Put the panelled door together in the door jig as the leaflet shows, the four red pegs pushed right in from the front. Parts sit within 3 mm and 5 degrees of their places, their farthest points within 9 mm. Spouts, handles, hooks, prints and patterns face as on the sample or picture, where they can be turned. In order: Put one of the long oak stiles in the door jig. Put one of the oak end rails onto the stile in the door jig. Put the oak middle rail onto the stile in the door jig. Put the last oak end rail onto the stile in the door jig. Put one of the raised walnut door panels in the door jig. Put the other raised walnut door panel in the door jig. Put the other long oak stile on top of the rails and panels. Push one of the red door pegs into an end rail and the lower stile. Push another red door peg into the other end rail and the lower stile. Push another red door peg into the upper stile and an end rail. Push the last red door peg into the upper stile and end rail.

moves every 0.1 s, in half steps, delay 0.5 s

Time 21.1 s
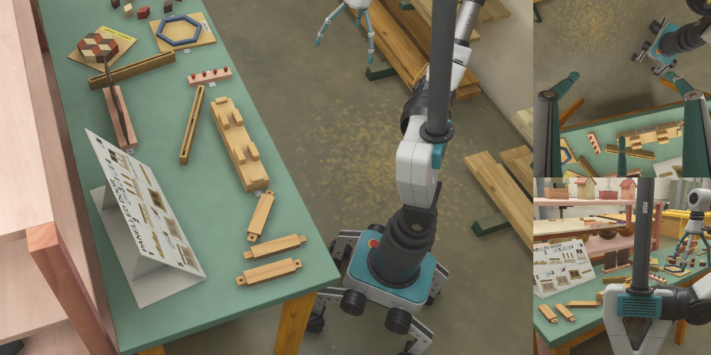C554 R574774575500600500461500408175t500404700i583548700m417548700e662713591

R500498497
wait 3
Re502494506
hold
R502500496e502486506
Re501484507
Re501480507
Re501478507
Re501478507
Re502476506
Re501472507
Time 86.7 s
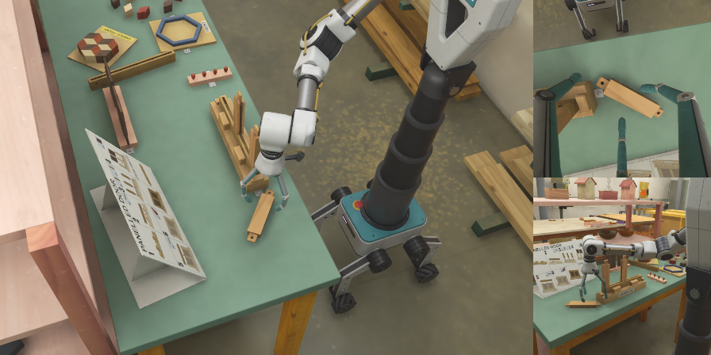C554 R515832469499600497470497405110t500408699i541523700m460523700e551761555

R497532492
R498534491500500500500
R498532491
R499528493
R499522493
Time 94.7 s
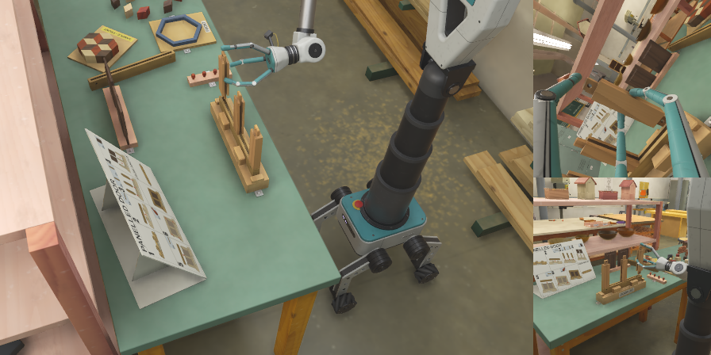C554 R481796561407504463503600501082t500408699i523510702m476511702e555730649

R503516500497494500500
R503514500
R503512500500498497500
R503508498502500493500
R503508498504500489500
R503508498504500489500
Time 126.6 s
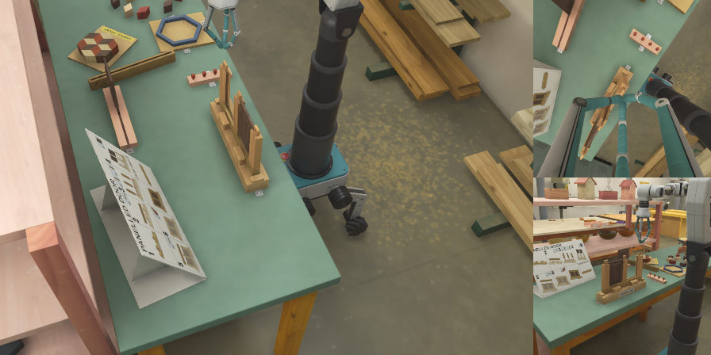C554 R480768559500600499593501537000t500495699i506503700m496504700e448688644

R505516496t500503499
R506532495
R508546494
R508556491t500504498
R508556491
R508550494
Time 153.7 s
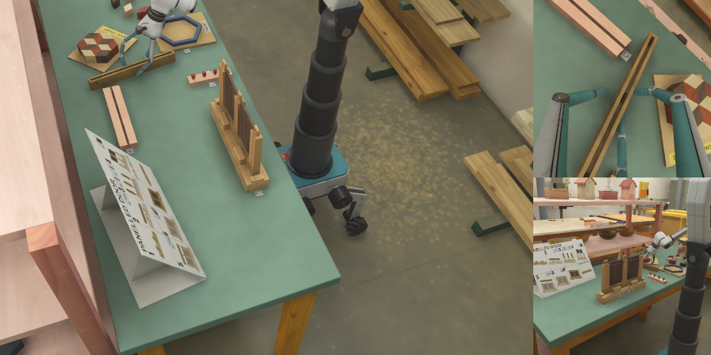C554 R399841609458587474447500585057t500463701i528516700m469517700e472730693

Rt500507499
Rt500507499
Rt500507499
Rt500507499i501500499
Rt500507499i501498499
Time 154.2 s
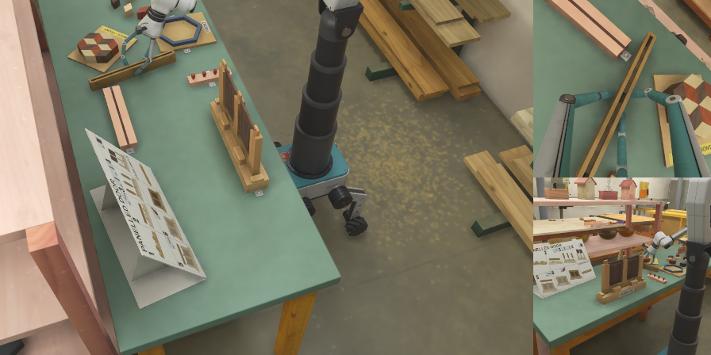C554 R399841609458587474447500585042t500474701i521512699m471516700e472730693

R503492498t500507499i501496499
R503484498t500507499i500494499m501499500
R503468498t500508498i500492499m502498500
R503452500t500510497i499491499
R500440500501498502500
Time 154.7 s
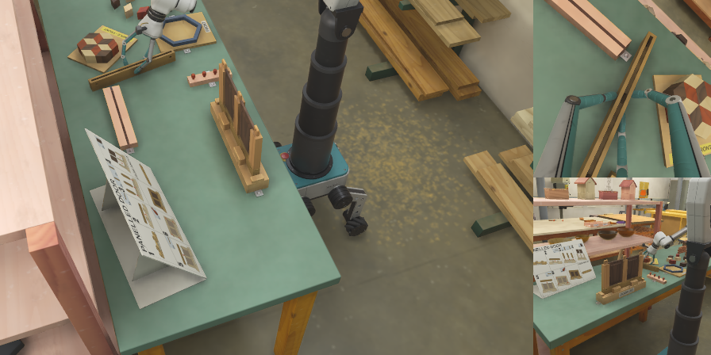C554 R399841609458587474447500585037t500483701i521514700m471516700e472730693

R496436495501496502500
R488442494507492502500
R476448489511486501500
R462458484518480501500e467468470
R448466480524474501500e456466453
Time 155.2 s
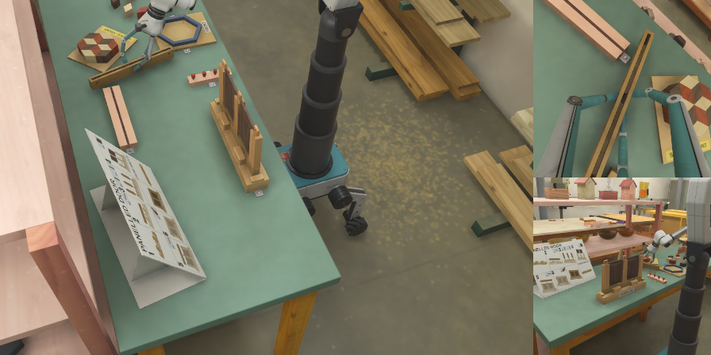C554 R399837609458587474447500585037t500484701i523513699m473519700e472728695

R443470479528470503500
R444472480531468501500
R453468486533468500500
R463466488534468498500
R475462491534470498500
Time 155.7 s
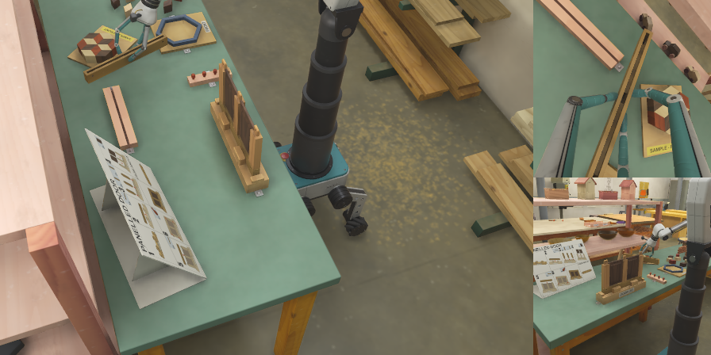C554 R395826608459588476441494580036t500485701i523512700m473519700e469722694

R486460496536472497500
R497458500536474494500
R505456503538474493500e478460459
R513454507538474493500
R519452508539474492500
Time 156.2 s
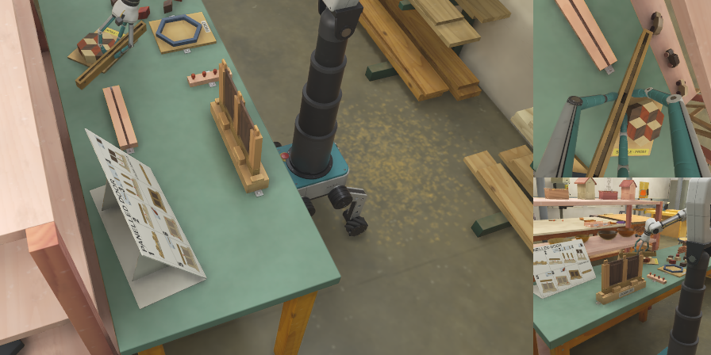C554 R383820605463592487424478561036t500485701i523512700m473519700e460715682

R523452510539476492500
R525452509539476492500
R524452511539476492500
R526452510538476490500
R523452510538476490500
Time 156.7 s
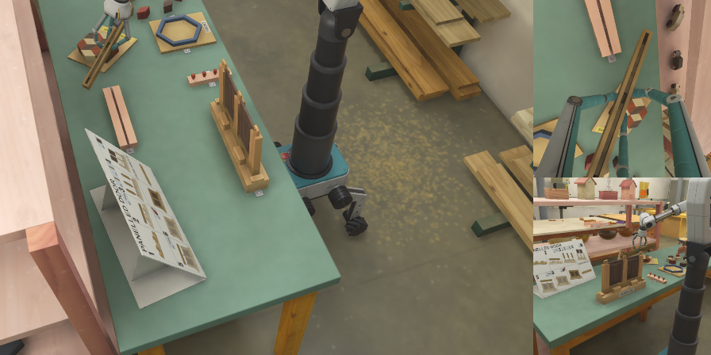C554 R382812606468595505413468537036t500485701i523512700m473519700e454708672

R523456510537478492500
R519462508532482492500e492478468
R517470505525486496500e493480472
R511480504516490498500
R508488501509496498500
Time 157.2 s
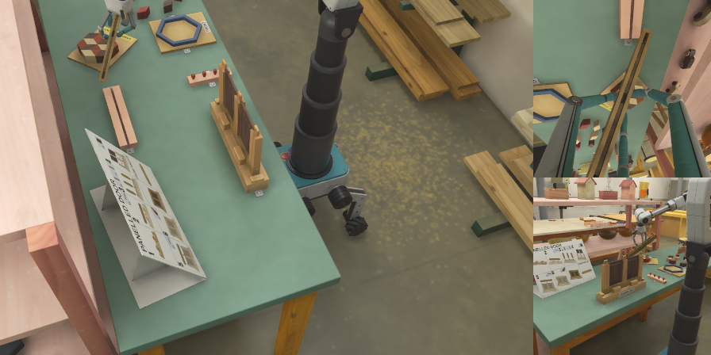C554 R387802610471592526406467510036t500485701i523512700m473519700e451701665

hold
hold
hold
hold
B499504500
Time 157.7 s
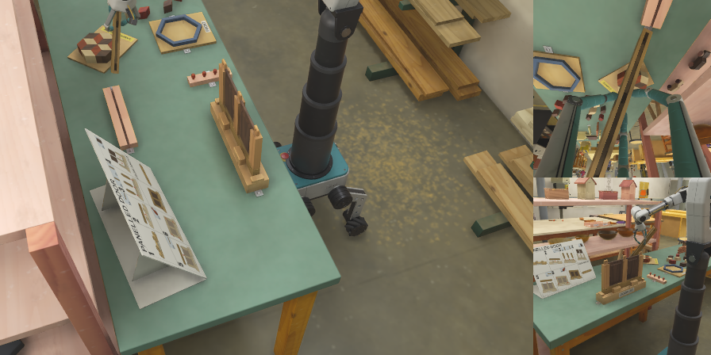C554 R390795613470586542405472491036t500485701i523512700m474519700e449696659

B498513500
B496524500
B494533500
B493542500
B492549500
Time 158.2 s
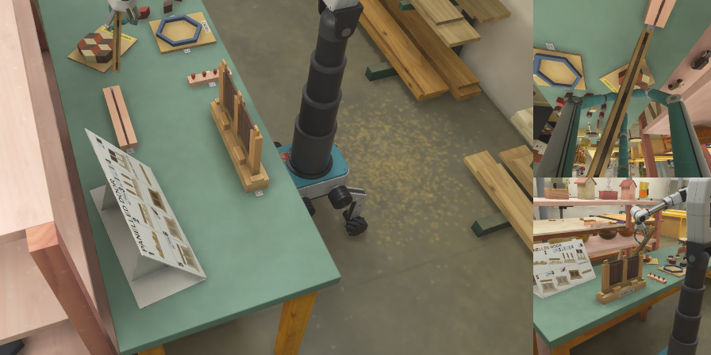C554 R391795613471586543404473490036t500485701i523512700m474519700e449696658

B490554500
B489559500
B489562500
B489565500
B489566501
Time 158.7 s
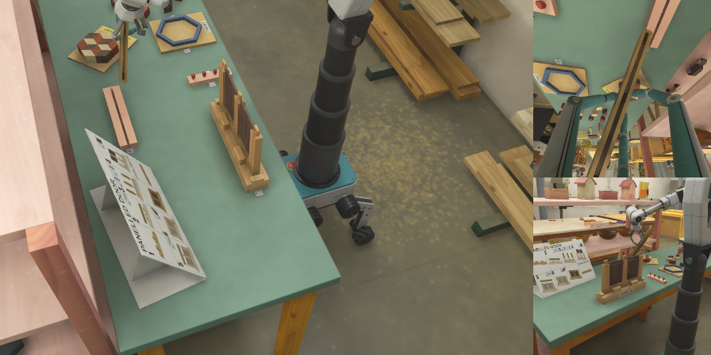C554 R399795599471586543404472490036t500485701i523512700m474519700e456696645

B489566501
B489564500
B489561500
B490556500
B491551500
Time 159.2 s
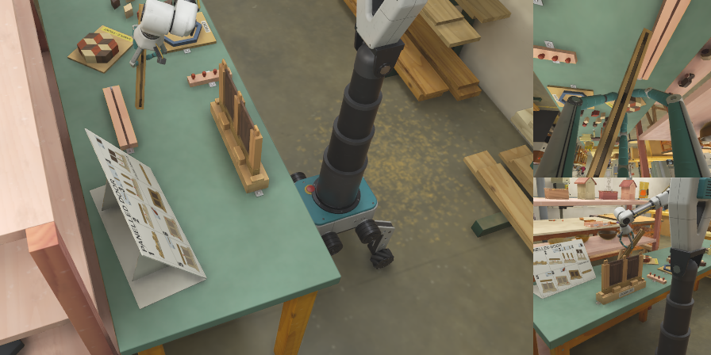C554 R418795569471585543404472490036t500485701i523512700m474519700e474696616

B492544500
B493536501
B495527501
B497518500
B499508500
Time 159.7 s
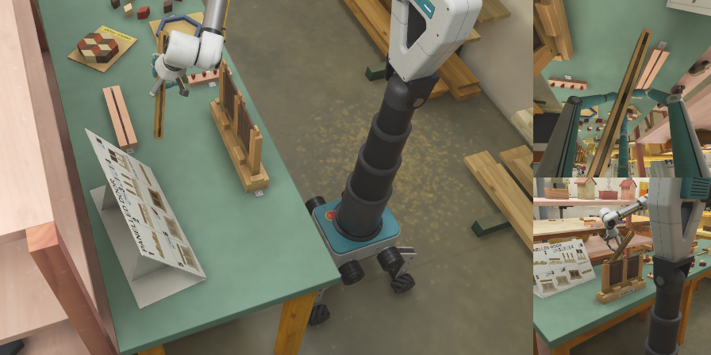C554 R436794539471585543404472490036t500485701i523512700m474519700e492696587

hold
hold
hold
hold
hold
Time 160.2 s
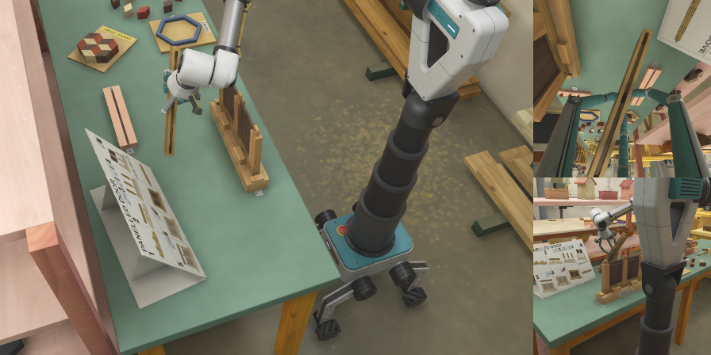C554 R444794525471585543404472490036t500485701i523512700m474519700e502696572

hold
hold
hold
hold
hold
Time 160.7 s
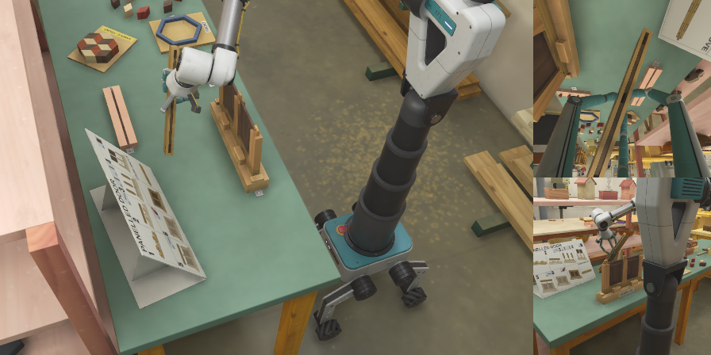C554 R444795527471586543404473490036t500485701i523512700m474519700e502696572

R503496500509496498500
R504498502518492494500
R504500502528490491500
R504504502534488488500
R505506503539486488500
R508508507540484489500
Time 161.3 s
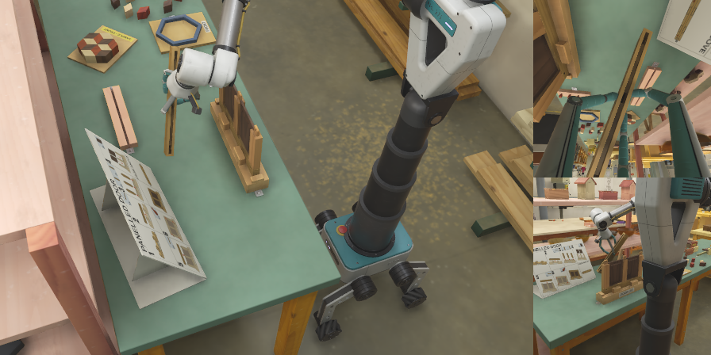C554 R444795526471585543404473490036t500485701i523512700m474519700e502696571

R509506508539486492500
R510504513542486495500
R511502514542488498500
R511504517540490499500e504528441
R508512514533492500500
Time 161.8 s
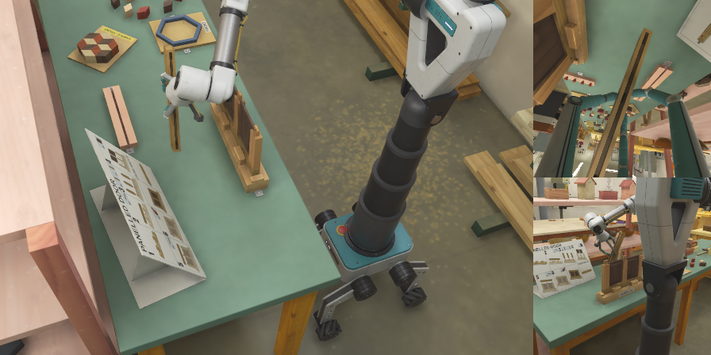C554 R444795528473576559404484476036t500485701i523512700m474519700e501698560

R507522509526494500500
R507530505
R504530502
R503520500503500500500
R503508500
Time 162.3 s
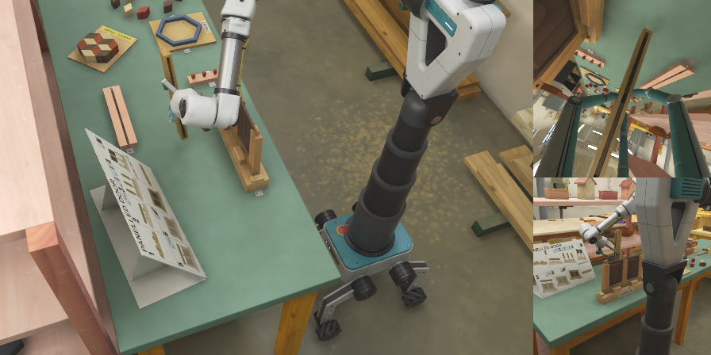C554 R445796532469557576407496465036t500485701i523512700m474519700e501703548

hold
hold
hold
hold
hold
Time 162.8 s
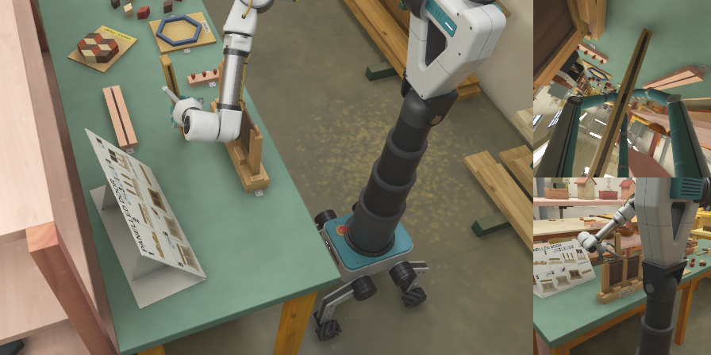C554 R446801534468550580407500463036t500485701i523512700m474519700e503709541

R505496496
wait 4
R503496500498500501500
R503498500498502504500
R504500502499506508500
R506504501499508511500
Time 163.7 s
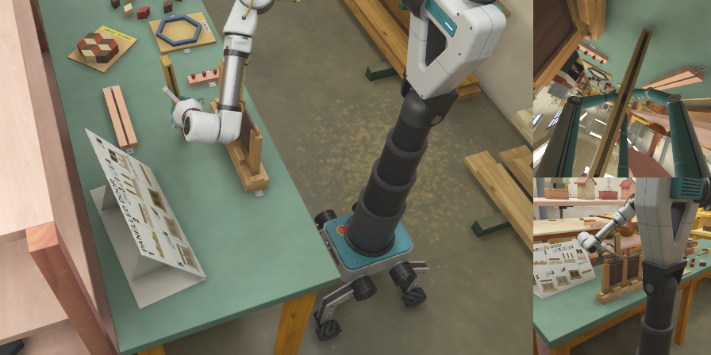C554 R446802533468550580407500463036t500485701i523512700m474519700e503710541

R506506501498510514500
R503508500496510514500
R503510500496508511500
R503512500498504507500
R504512499
R504508499
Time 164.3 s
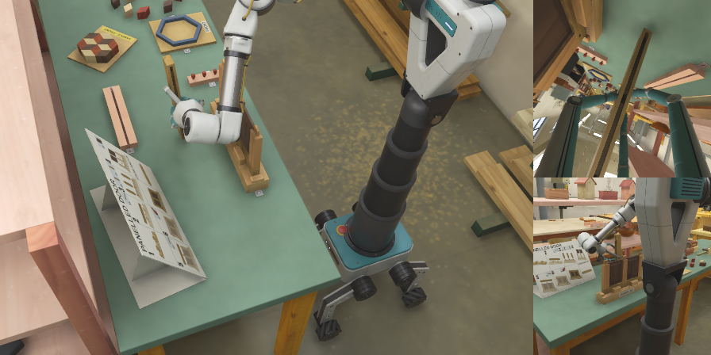C554 R446802534468549581406495466036t500485701i523512700m474519700e503711541

R504504499
R503500500
hold
hold
R503500498
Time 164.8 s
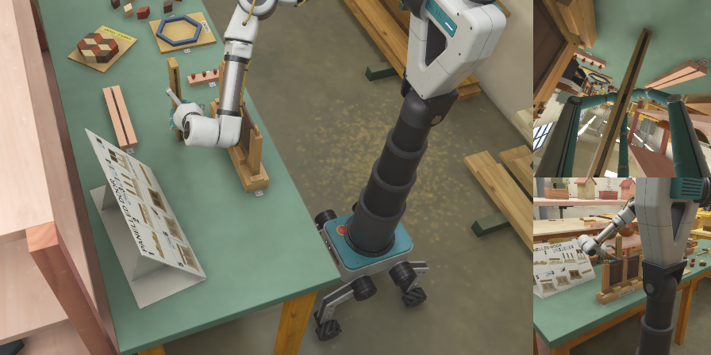C554 R446805534469549581405489470036t500485701i523512700m474519700e504714540

hold
R505502496501500502500
R505502496t500508498i498500500
Rt500509498i496500500
Rt500510497i495499500
R503500498501500502500t500511496i496496499
Ri497492499
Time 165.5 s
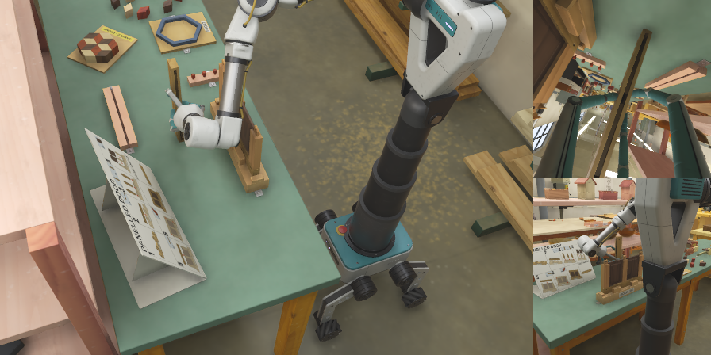C554 R446806534468549581405489470036t500485701i523512700m473519700e504715540

Rt500510497i497490498
R503498500500500500500
R503498500t500496499i509506502m490506501
Rt500497499
Rt500497499i509506502m490506501
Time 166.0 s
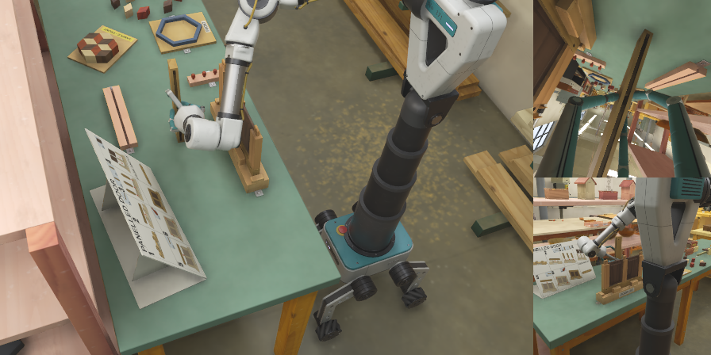C554 R447806534468548582405488470036t500487700i520516700m472520701e504715539

Rt500495500i508504501m491504500
Rt500494500i507501499m493502499
Rt500493500i507500499m494500498
Rt500493500i506501498m495500498
Rt500492501i507502499
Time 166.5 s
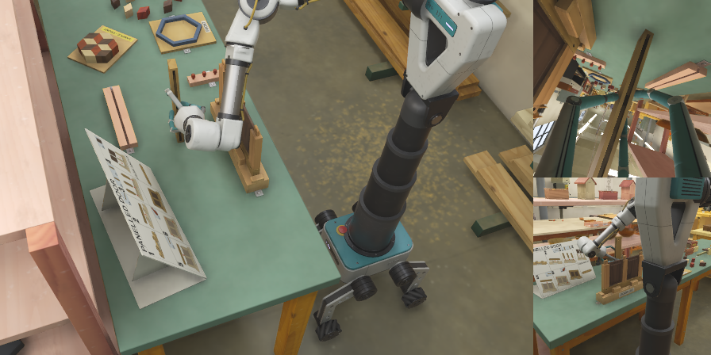C554 R447807534468548582405488470048t500485699i526520702m465525702e504716539

Rt500492500i507503499
Rt500492500i507503499m499500500
Rt500493500i507504499
Rt500492500
Rt500494500
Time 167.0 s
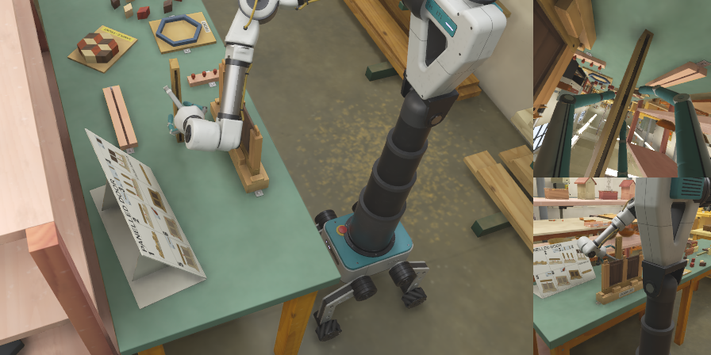C554 R447807534468548582405488470067t500476699i537523701m454527700e504716539

hold
hold
R503496490
R501492479e504500476
R500488462
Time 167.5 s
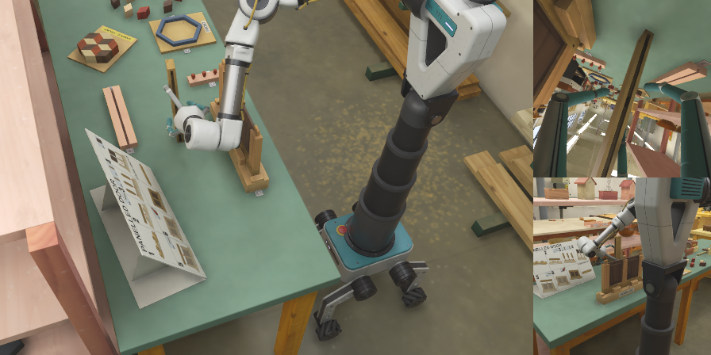C554 R447807534468548582405488470085t500464699i547528700m452528700e504716539

R499484447
R497482438
R496482437497500500500
R496480437493498498500
R496478440485498497500
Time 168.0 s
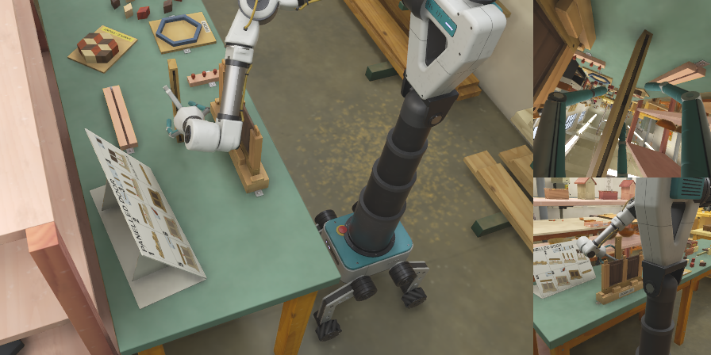C554 R446806532468548582405488470088t500460699i548528699m452528700e505716537

R495474445475496494500
R493474449465496492500e484450525
R493472452460494491500
R493470452455494492500
R493470452454494490500
